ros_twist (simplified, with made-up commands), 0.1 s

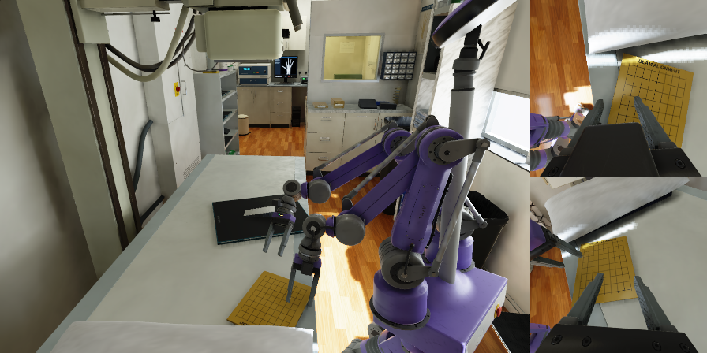R 314 348 119, -30 68 -67, 95 22 -21, 56. L 131 398 63, -11 34 -93, 75 65 15, 56. Camera -346 917 775, 71 -58 -39, -63 -77 -1

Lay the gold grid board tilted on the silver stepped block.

right_twist: {linear: {x: -0.018, y: 0.216, z: -0.107}, angular: {x: -0.13, y: -0.16, z: 0.21}}
right_gripper: {position: 0.056}
left_twist: {linear: {x: 0.000, y: 0.000, z: 0.000}, angular: {x: 0.00, y: 0.00, z: 0.00}}
left_gripper: {position: 0.056}
